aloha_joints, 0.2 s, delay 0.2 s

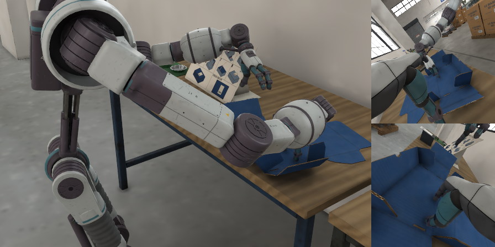R joints 63 27 -65 65 92 -66 -69, 730 -68 823, 1 0 -100, -4 100 0, 37, tips 22 19 153, 21 98 154, 8 54 93. L joints 48 36 -28 81 97 -82 -68, 691 192 980, 1 -32 -95, -4 95 -32, 119, tips 22 44 131, 30 -159 131, 6 -160 133. Torso joints 557. Base. Camera -107 -1374 1741, 27 84 -47, 95 -31 -2
[0.833, 0.624, -0.490, 1.420, 1.695, -1.428, -1.178, 1.00, 0.022, 0.044, 0.131, 0.030, -0.159, 0.131, 0.006, -0.160, 0.133, 1.101, 0.465, -1.126, 1.140, 1.609, -1.146, -1.198, 0.31, 0.022, 0.019, 0.153, 0.021, 0.098, 0.154, 0.008, 0.054, 0.093, 0.557, 0.000, 0.000, 0.000]

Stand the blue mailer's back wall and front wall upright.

[0.818, 0.610, -0.465, 1.414, 1.678, -1.333, -0.919, 1.00, 0.021, 0.035, 0.140, 0.030, -0.149, 0.140, 0.006, -0.150, 0.141, 1.098, 0.485, -1.121, 1.190, 1.590, -1.134, -1.142, 0.29, 0.023, 0.023, 0.154, 0.019, 0.102, 0.155, 0.008, 0.054, 0.093, 0.556, 0.000, 0.000, 0.000]
